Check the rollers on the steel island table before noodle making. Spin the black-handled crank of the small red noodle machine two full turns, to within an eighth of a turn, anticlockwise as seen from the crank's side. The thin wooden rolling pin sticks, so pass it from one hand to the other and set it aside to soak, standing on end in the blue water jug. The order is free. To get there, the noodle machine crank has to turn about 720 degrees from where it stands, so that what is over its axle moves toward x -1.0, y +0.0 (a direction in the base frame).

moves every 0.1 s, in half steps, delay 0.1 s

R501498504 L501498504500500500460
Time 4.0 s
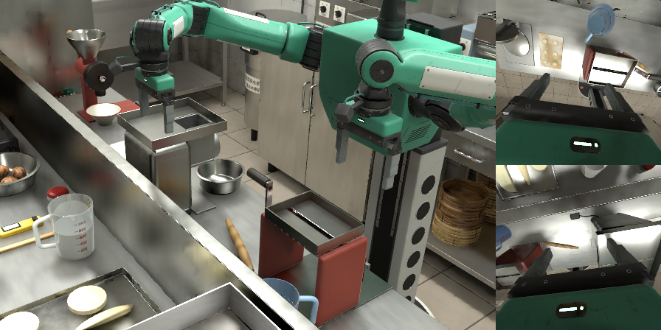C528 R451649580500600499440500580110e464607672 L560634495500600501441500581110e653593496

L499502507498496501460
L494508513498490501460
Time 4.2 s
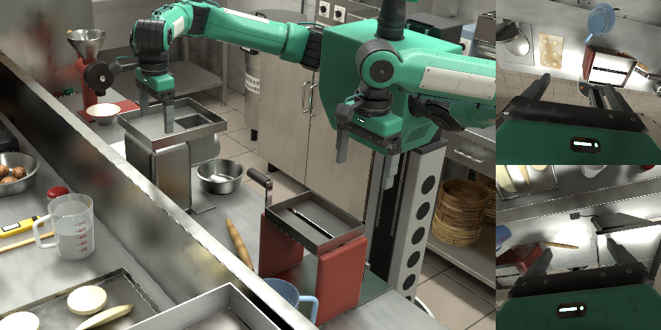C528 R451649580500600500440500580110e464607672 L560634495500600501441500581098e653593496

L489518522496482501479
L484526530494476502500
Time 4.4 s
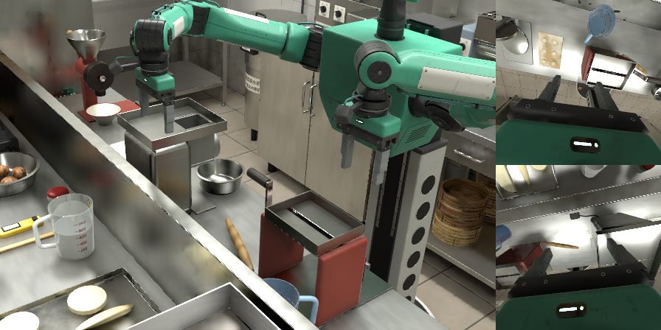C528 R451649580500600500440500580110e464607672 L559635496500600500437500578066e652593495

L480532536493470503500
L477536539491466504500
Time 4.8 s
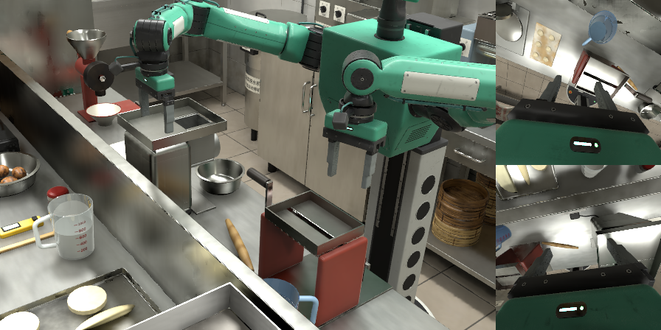C528 R451649580500600500440500580110e464607672 L555643504499600493421503561066e649592495

L478538541491462504500
L478538541491464504500
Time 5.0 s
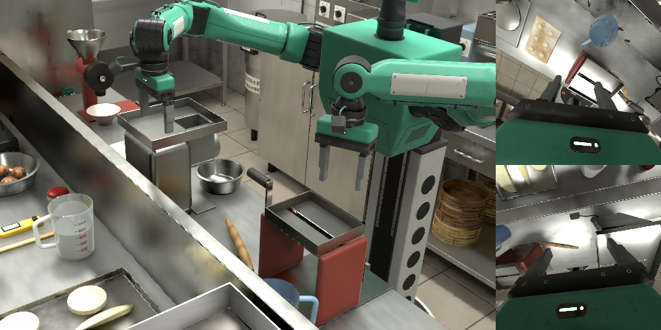C528 R451649580500600500440500580110e464607672 L552647508499599490413504549066e646589496

L478538541491464504500e449500497
L478538541491462504500e445502496
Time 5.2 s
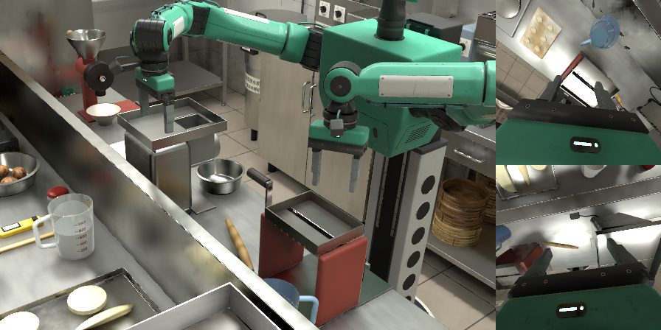C528 R451649580500600500440500580110e464607672 L550652512500599486407505536066e641587497

L478538541493462503500
L475536545491464504500
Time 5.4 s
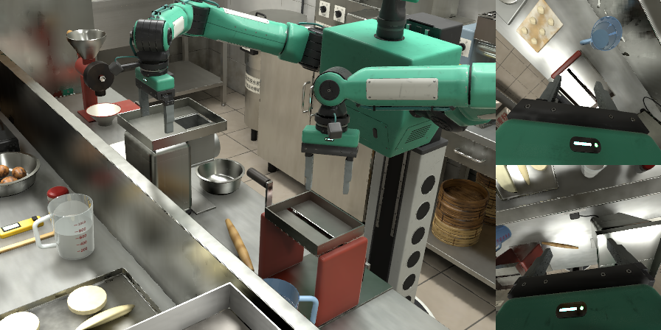C528 R451649580500600500440500580110e464607672 L547656516501598482403505522066e636588496

L471534551491464504500
L464528560491464504500
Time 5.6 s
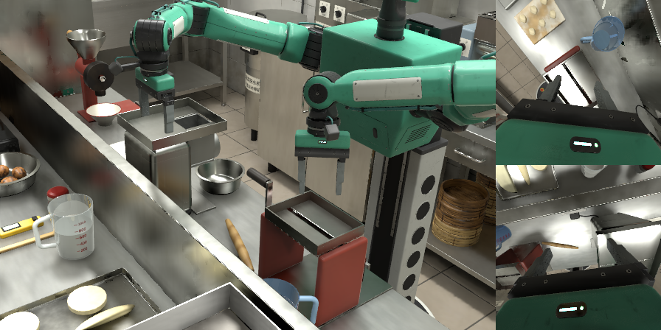C528 R451649580500600500440500580110e464607672 L544661521503598479400505509066e629586497

L454524568491462506500e399472534
L445518578491462506500e389470547
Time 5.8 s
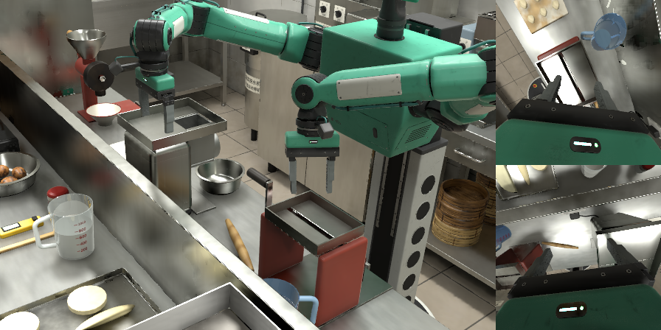C528 R451649580500600500441500580110e464607672 L540664527505597476400503495066e620584499

L442514586493464503500e382476556
L439512589493464503500e383484562
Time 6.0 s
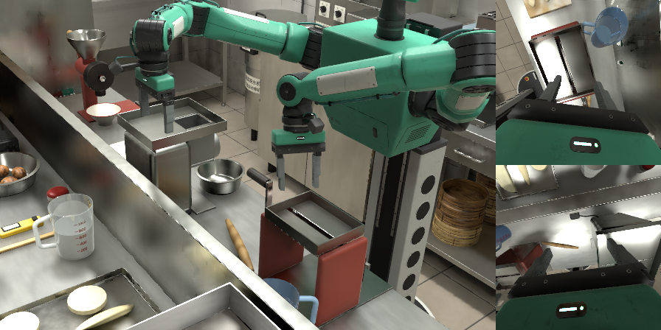C528 R451649580500600500440500580110e464607672 L534666536507596474402502480066e608580504

L437510590491464506500e388488569
R503498501 L439512589491464506500e392496574
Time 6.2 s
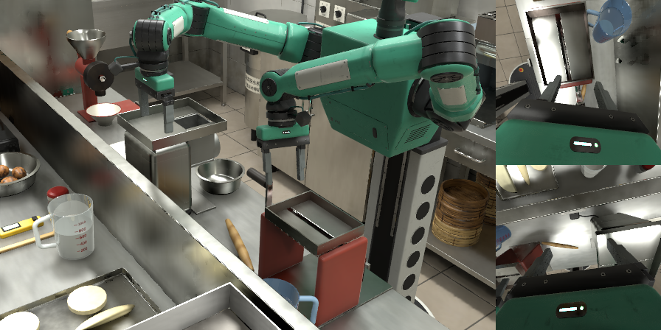C528 R451649580500600500440500580110e464607672 L528667543509596472404501470066e596578511

L444516581493466503500e402504572
L450522570493470503500
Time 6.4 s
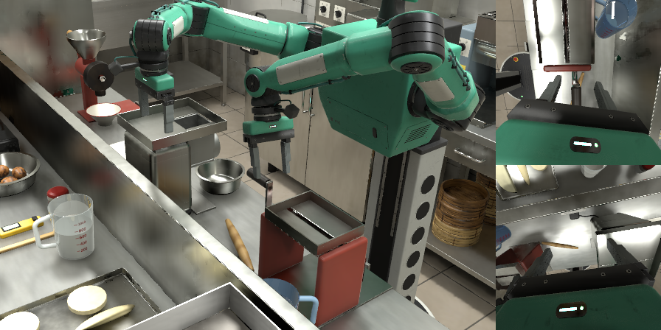C528 R451649580500600500440500580110e464607672 L522668553512595470409498458066e584576519

L466532548495476504500
L483542526497484503500
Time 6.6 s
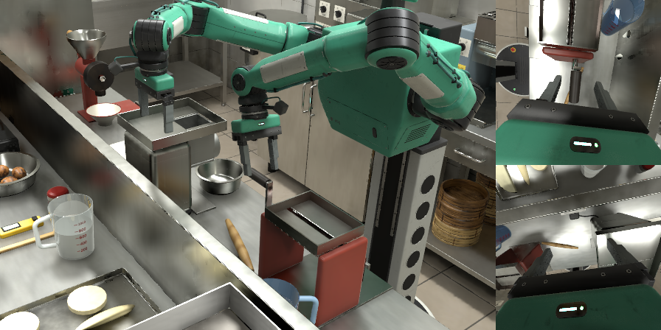C528 R450649580500600499440500580110e464607672 L515672562515594469416496445066e575577527

L495546504499492503500
L505548491
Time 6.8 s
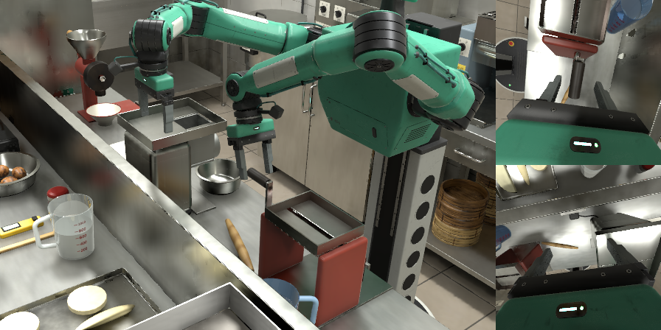C528 R450649580500600499441500580110e464607672 L513677564516594469419495441066e570580530

L510538487
L509524490
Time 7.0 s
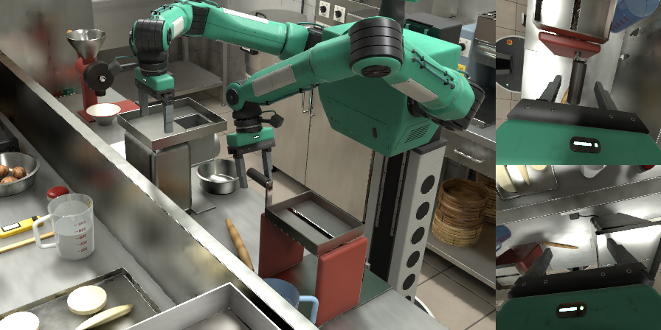C528 R450649580500600500440500580110e464607672 L514682563516594469420494441066e568582530

L507512495
L504504499
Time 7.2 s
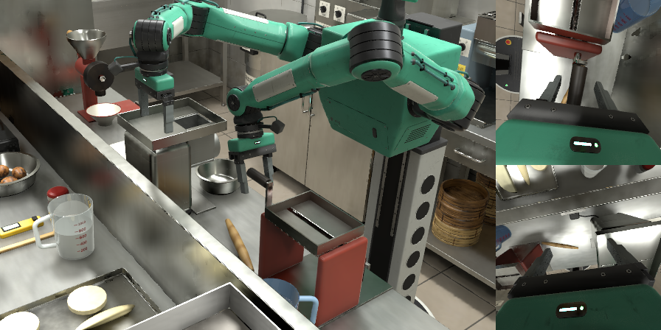C528 R451649580500600500440500580110e464607672 L514684562516594469420494441066e567584529

hold
L502498499500500500460
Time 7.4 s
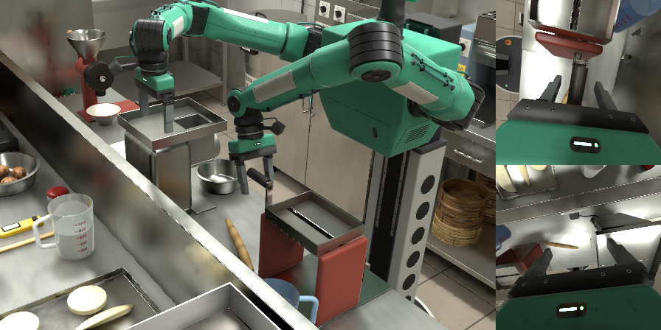C528 R451649580500600499440500580110e464607672 L514685562516594469420494441066e567584528

L502498499500500500460
L503498501498500501460
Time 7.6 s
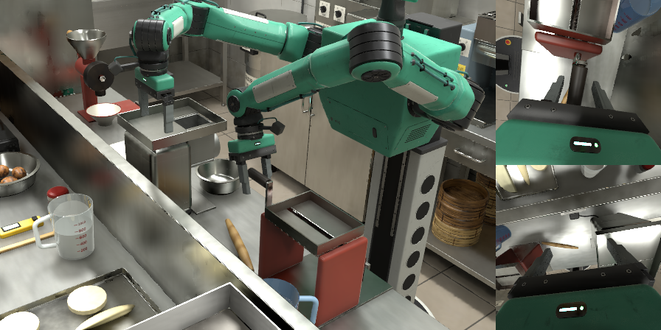C528 R450649580500600499440500580110e464607672 L514685562516594469420494441045e567584528

L503498501498500501466
hold
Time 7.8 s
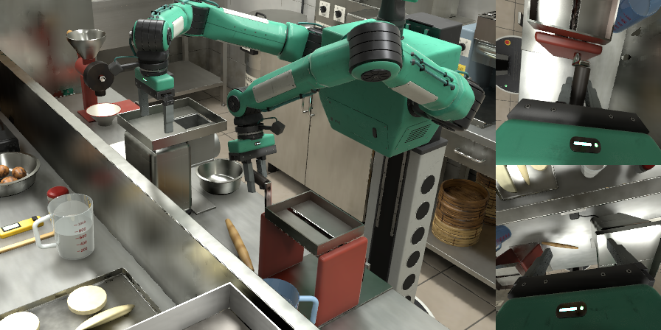C528 R451649580500600500440500580110e464607672 L514684562516594468420494441025e567584529

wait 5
L504498500
hold
hold
hold
L532504526e499494507
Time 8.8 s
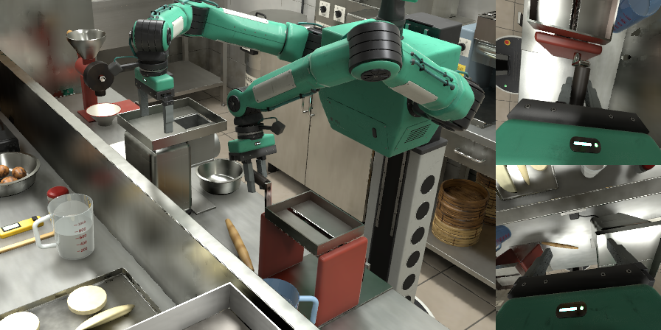C528 R450649580500600500440500580110e464607672 L514684562516594468420494441025e567584529

L561516549e496490512
L573538557e486504512
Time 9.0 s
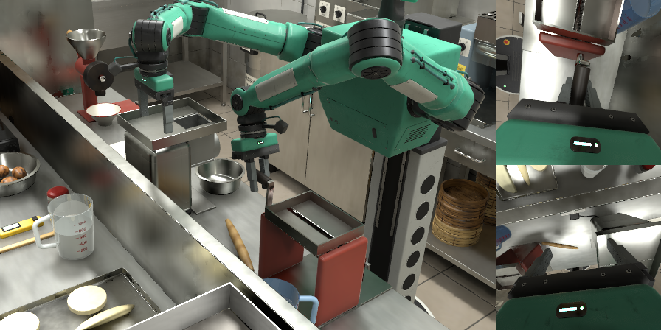C528 R450649580500600500440500580110e464607672 L517685564515593467420492441024e568583529

L563558550e475522512
L547576537503500497500e464538512
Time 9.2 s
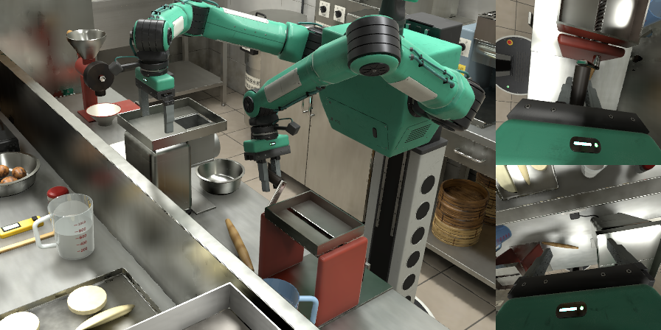C528 R451649580500600500440500580110e464607672 L525689570515593467420492441024e567582531

L532588526e459552510
L510592509e456560509
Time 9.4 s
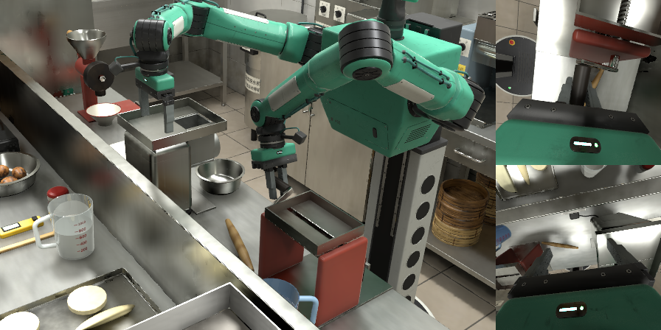C528 R451649580500600500441500580110e464607672 L528696572515593468420493441025e563585533

L491592495
L469584478
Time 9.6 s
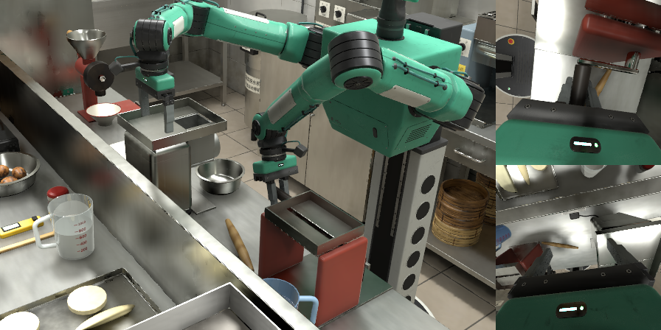C528 R451649580500600499440500580110e464607672 L530707574516594468420494441025e559590534

L451574464e480592471
L432552450e498594451
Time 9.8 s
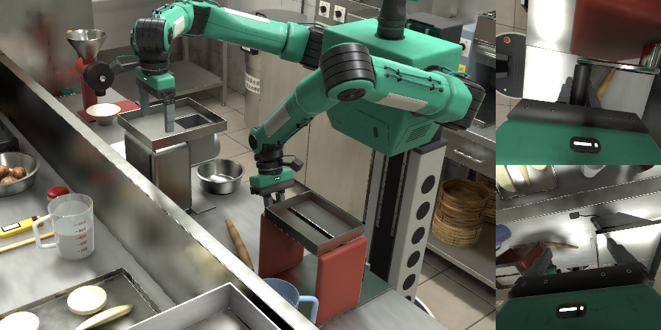C528 R451649580500600499440500580110e464607672 L528714572516594469420494441025e555597534

L420528440e505580455
L416498437e508544471
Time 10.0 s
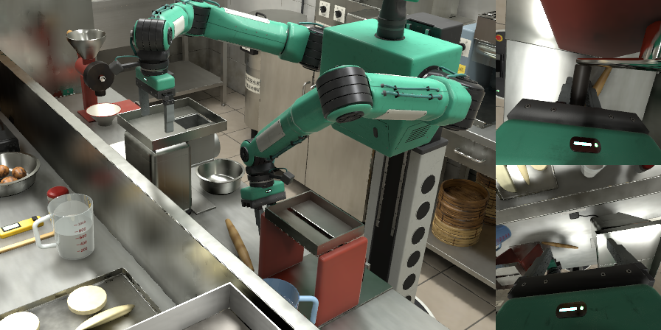C528 R451649580500600499441500580110e464607672 L520722567516593468419494441024e554607530

L422474441
L431450448
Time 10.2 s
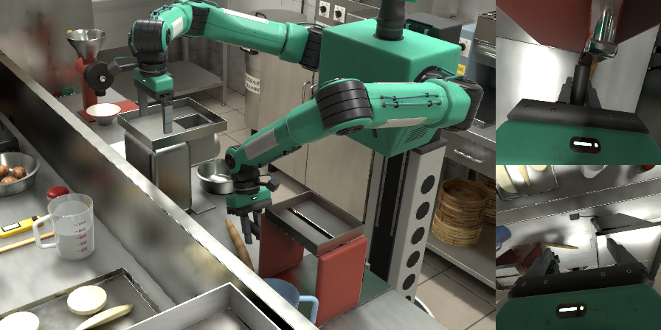C528 R450649580500600500441500580110e464607672 L513723562516594468420494441024e555613527

L443432456
L459418469
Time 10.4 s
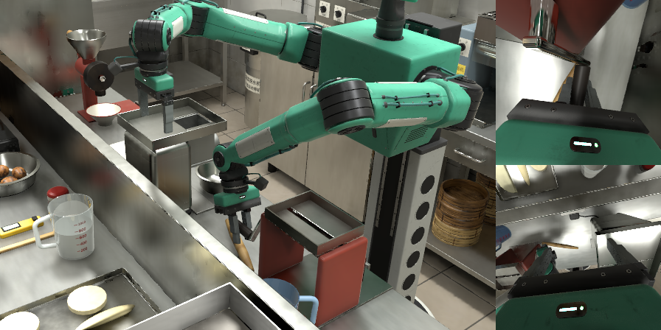C528 R450649580500600499440500580110e464607672 L504717555516594468420493441024e556612526

L474408478
L496402495
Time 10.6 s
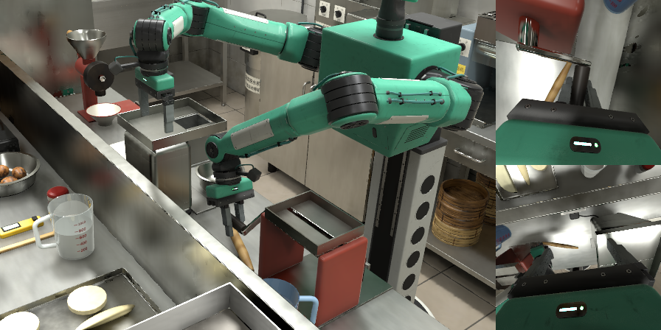C528 R451649580500600499440500580110e464607672 L500709553515594468420493441025e557609525

L515402509
L536410526
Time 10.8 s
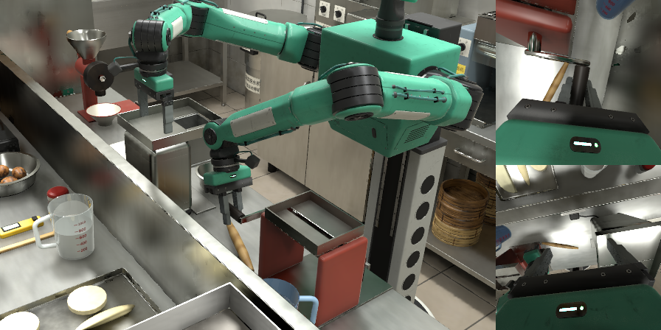C528 R450649580500600500440500580110e464607672 L500699552515594468420492441025e560603524

L555424540e526448500
L574446554
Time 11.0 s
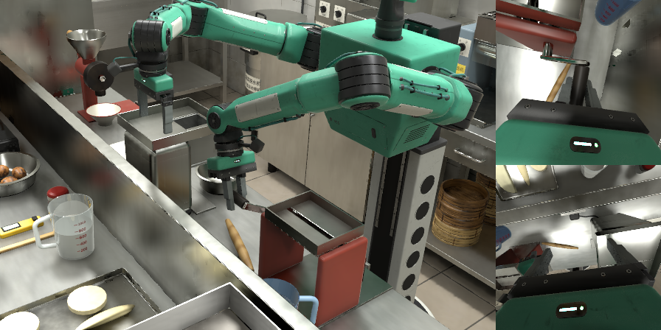C528 R450649580500600500440500580110e464607672 L502690554514594468420492441024e563597524

L586474564
L592508568
